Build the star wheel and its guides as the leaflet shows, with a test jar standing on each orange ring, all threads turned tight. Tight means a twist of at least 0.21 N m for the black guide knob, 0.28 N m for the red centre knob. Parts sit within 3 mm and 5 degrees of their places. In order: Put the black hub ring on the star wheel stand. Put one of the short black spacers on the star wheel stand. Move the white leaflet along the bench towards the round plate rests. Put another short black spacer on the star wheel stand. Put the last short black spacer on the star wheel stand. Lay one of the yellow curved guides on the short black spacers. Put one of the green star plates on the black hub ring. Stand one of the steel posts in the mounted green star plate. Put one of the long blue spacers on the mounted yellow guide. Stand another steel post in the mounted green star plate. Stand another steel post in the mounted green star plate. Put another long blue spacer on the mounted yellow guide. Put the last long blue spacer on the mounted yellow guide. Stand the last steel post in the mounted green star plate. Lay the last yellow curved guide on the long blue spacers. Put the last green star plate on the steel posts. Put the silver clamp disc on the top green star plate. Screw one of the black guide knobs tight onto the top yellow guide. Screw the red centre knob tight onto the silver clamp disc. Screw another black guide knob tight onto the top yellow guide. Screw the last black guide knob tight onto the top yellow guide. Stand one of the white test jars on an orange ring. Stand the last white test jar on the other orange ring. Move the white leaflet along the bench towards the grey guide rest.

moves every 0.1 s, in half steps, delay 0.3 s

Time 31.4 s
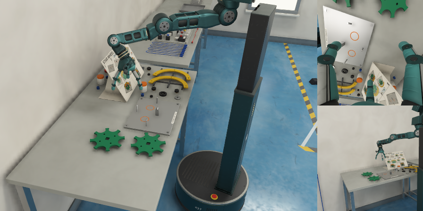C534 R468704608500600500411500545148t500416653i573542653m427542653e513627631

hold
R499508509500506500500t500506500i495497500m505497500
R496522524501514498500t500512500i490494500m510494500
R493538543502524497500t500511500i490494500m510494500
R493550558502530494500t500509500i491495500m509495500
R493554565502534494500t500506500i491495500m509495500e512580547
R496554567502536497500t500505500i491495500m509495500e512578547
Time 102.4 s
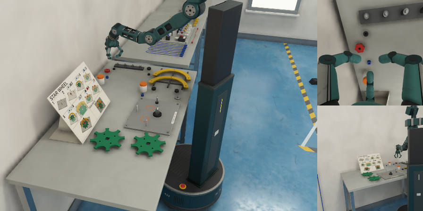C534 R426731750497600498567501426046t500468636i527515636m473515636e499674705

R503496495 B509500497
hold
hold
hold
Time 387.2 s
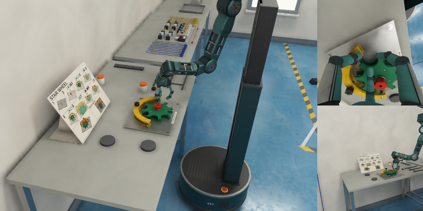C534 R516742635501600501538500407042t500471652i525515652m475515652e580693651

R472500542t500495501
R500500550t500493502
R525500548t500492502
R546502528t500493502
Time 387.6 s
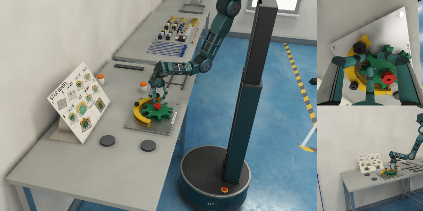C534 R507742634500600500538500408038t500477650i525515652m475515652e573690648

R553502504500500500500
R543502478
R524500461t500503499
R497500455t500503499
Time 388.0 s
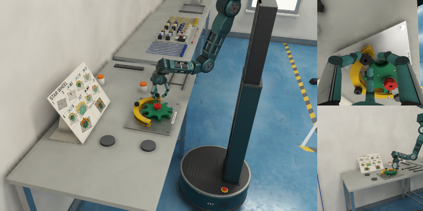C534 R512742642500600500539500408045t500466653i525515652m475515652e577692652

R473500458t500506499
R453500473t500505499
R443500495
R454502522
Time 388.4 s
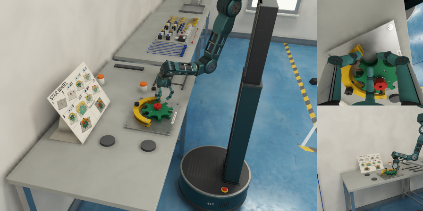C534 R517742635501600501538500407043t500469653i525515652m475515652e580693651

R471502543t500496501
R500502550t500494502
R524500547t500493502
R545502530t500494502
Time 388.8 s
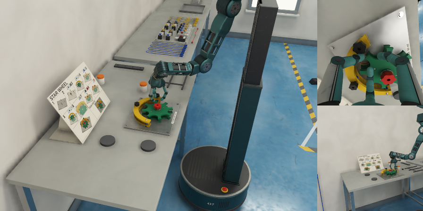C534 R507742634500600500539500408039t500475651i525515652m475515652e573690648

R552502506
R542502480t500501500
R524500461t500503499
R497500455t500503499
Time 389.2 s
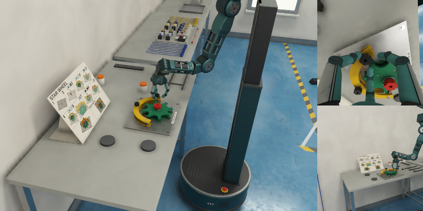C534 R512742642500600500539500408045t500466654i525515652m475515652e578692652

R475500459t500505498
R453500473t500505498
R443500495
R451502523t500498501
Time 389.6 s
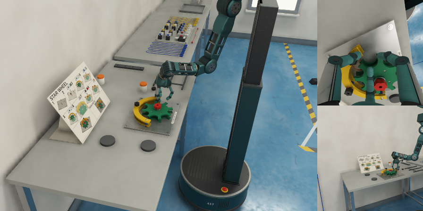C534 R517743635501600501538500407043t500469653i525515652m475515652e580693651

R471502543t500496502
R500502550t500494503
R524500547t500493503
R545502530t500494502
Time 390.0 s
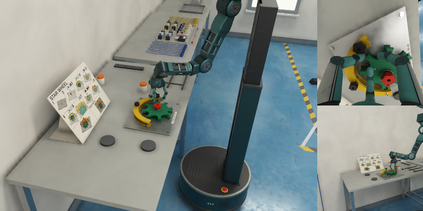C534 R507742634500600500539500408039t500475650i525515652m475515652e573690648

R552502506
R542502480
R524500461t500504499
R497500455
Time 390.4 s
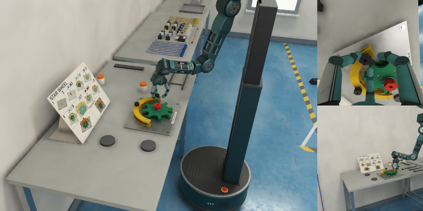C534 R512743642500600500539500408045t500466654i525515652m475515652e578692652

R475500459t500505498
R453500473t500505498
R445500497
R453502524t500498501
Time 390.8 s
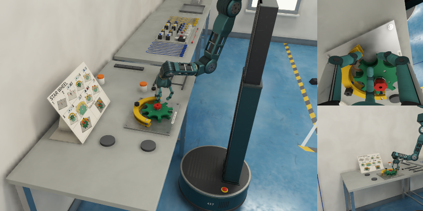C534 R517743635501600501538500408043t500469653i525515652m475515652e580693651

R471502543t500495502
R498502549
R521500548t500493503
R524502533t500494502
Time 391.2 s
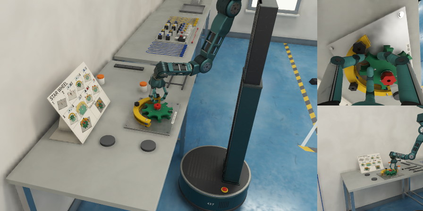C534 R507743634500600500539500408039t500476650i525515652m475515652e573690648

R514502514t500498501
hold
Rt500501500
Rt500502499
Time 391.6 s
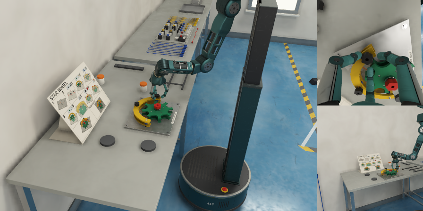C534 R509743642500600500539500408044t500467654i525515652m475515652e576692651

R499500502
R512500501t500503499
R532500495
R541500482t500503499
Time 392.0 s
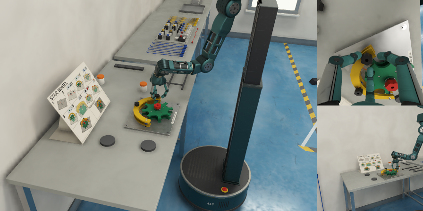C534 R509743642500600500539500408044t500467653i525515652m475515652e577692652

R532500466
R511500455t500505498
R486500452t500506498
R463500461
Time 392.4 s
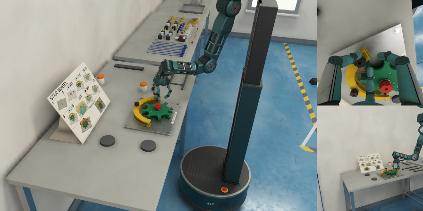C534 R515743640500600500538500408045t500467653i525515652m475515652e581693652

R445500478
R443502505
R457500536t500498501
R485500555t500497501
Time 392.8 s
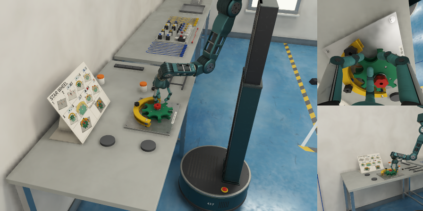C534 R513743632500600500538500408040t500474651i525515652m475515652e577692649

R512502561
R523504549500476500500
R515504524500434500500
R504502505500402500500
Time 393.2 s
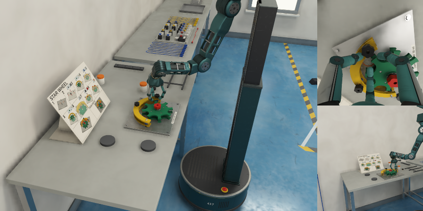C534 R506743639500600500539500408042t500471652i525515652m475515652e572690649

R500500500500390500500
R500500500499388502500
R502500501499390502500
R501500503501414503500
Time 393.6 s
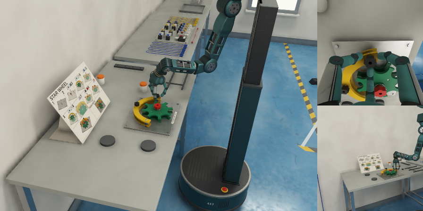C534 R508744644501600500578499438042t500470652i525515652m475515652e582694655

R499498502501456503500
hold
hold
R500502500
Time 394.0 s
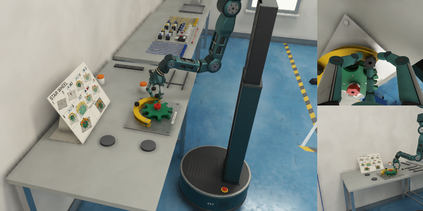C534 R508744644500600500600500501042t500470652i525515652m475515652e589696659

Rt500504500i496498500m504498500
hold
R500500500500502500500t500504500i496498500m504498500
R500500500500504500500t500504500i496498500m504498500
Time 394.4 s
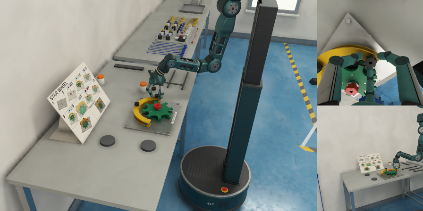C534 R508744644500600500600500503042t500470652i525515652m475515652e590696660

Rt500504500i496498500m504498500
R500500500500502500500t500504500i496498500m504498500
R500500500500524500500t500504500i496498500m504498500
R500500500501562498500t500504500i501500500m500500499
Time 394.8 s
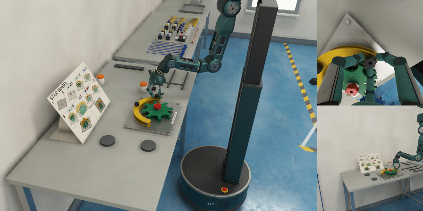C534 R508744644500600500600500501031t500476652i520512652m479512652e590696660

R500500500501588498500t500503499i496497498m505497498
R500500500500598500500t500509495i487492493m514492493
R500500500500578500500t500515492i479488488m521488488
R500498500500540500500t500512494i484491491m517491491
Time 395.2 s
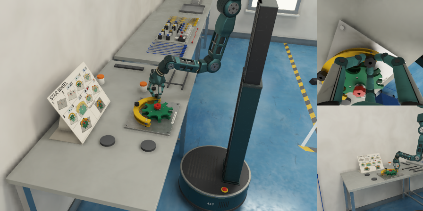C534 R508744644500600500596500473027t500479653i519511653m481511653e588695659

R500498500500512500500t500512495i483490491m517490491
Rt500514494i481489490m519489490
Rt500516493i479488488m521488488
R500498500500524500500t500516492i478488487m522487487
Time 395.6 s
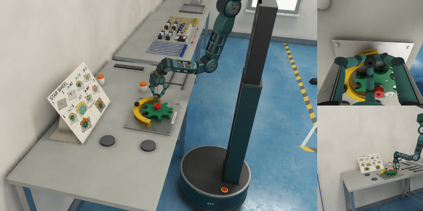C534 R508744644500600500575500434024t500480652i518510652m482510652e583694656

R500498500500568500500
R498498499500602500500t500516492
R498498499500612500500
R500498500500590500500
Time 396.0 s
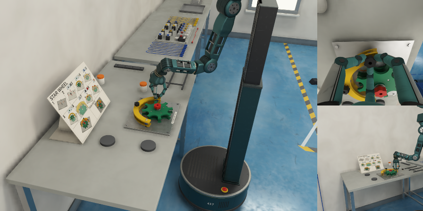C534 R508744644500600500567500425023t500480652i517510652m482510652e582694655

R500498500502548501500
hold
hold
hold
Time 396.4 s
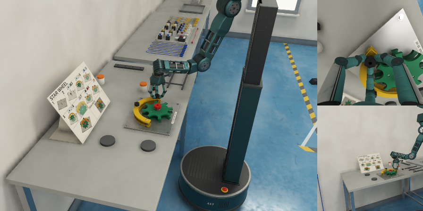C534 R508744644500600500506500400023t500480652i517510652m482510652e572690651

R498498499498500499500t500509496i489493494m512493494
Rt500499500i499500500m501500500
R498498499500500500500i501500500m499500500
R500498500500492500500t500499500i501501500m499501500
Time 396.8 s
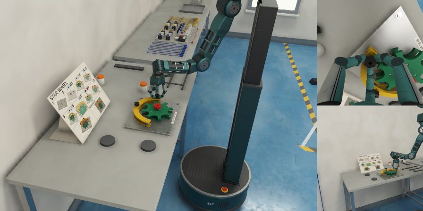C534 R508744644500600500504500400023t500480652i517510652m482510652e571690650

R500500500500456500500t500499500i501501500m498501500
R500500500500418500500t500498500i501501500m498501500
R502500501500398500500t500495500i504502500m495503500
R502500501500394500500t500495500
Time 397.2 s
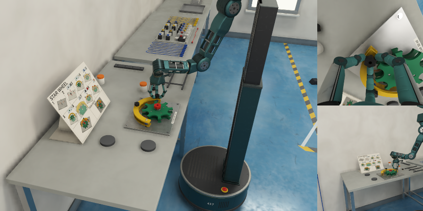C534 R508744644500600500510500401028t500478652i520512653m481511652e571690651

R502502501500394500500
R502500501500394500500
R502500501499392502500t500499500
R500500500499400502500
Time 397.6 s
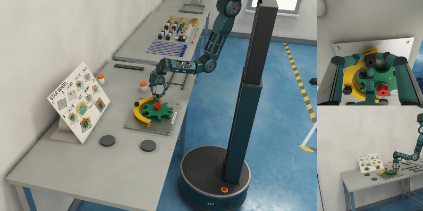C534 R508744644501600500574499433037t500473652i523513653m476514652e581694655

R499500502501436503500
hold
hold
hold
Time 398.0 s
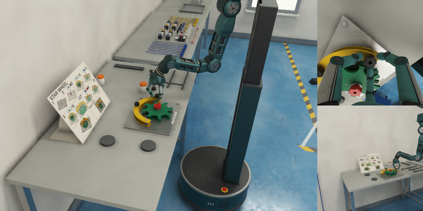C534 R508744644500600500600500498039t500472652i524514653m476514652e589695659

hold
hold
R502500501
hold
hold
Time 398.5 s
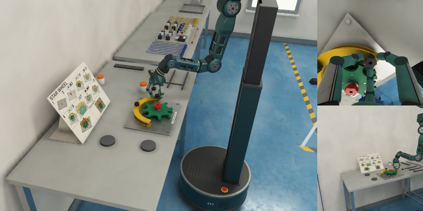C534 R508744644500600500600500503039t500472652i524514653m476514652e590696660

hold
Rt500504500i495497500m504498500
R500500500500502500500
Rt500504500m504498500
R500500500500502500500t500504500i495497500m504498500
R500500500500502500500t500504500i495497500m504498500
R500500500500510500500t500504500i495497500m504498500
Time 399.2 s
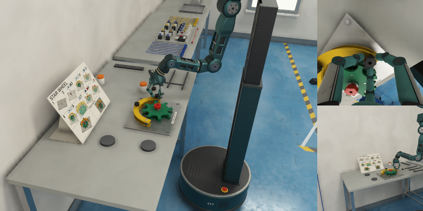C534 R508744644500600500600500502032t500475652i520512653m479512652e590696660

R501500498498542499500t500504500i499500499m502499500
R501502498498576499500t500503499i494497497m505497498
R500502500500596500500t500510495i485492492m513492493
R500500500503594499500t500516492i477487487m521488488
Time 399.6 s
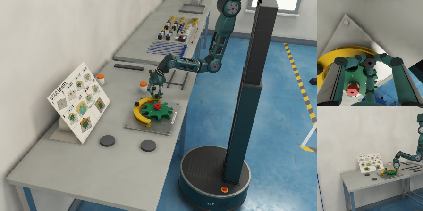C534 R509744644500600500600500495025t500479652i517510653m481511653e590696660

R498498499502562501500t500519490i476486485m522487486
Rt500518491
hold
hold
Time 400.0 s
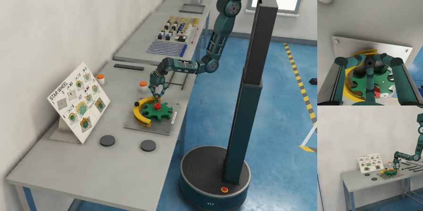C534 R509744644500600500578500438023t500479652i516509653m483510652e585695656

hold
hold
R497496498
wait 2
R497496498500548500500
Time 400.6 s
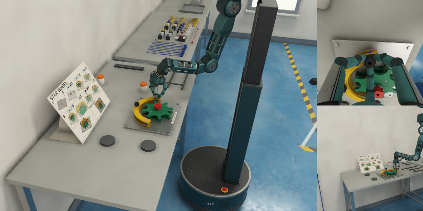C534 R509744644500600500576500435023t500480652i516509652m483510652e584694656

R497496498500594500500
R497496498500616500500
R496496499500612500500
R497496501502574501500
R494496501502532501500
